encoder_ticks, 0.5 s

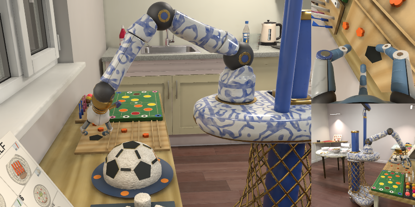R joints -11 56 4 89 -67 47 -36, 628 -22 53, 28 -58 -77, -10 78 -62, 67, tips 0 -41 147, 36 22 147, -36 21 147. Torso joints 576. Base. Camera 405 1156 536, -2 -95 -31, -100 3 -2
1925,2690,2098,3065,1291,2586,1643,67,0,-41,147,36,22,147,-36,21,147,576,0,0,2048

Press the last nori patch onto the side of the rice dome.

1897,2642,2029,3127,1314,2465,2088,66,0,-41,147,36,21,147,-36,21,147,576,0,0,2048
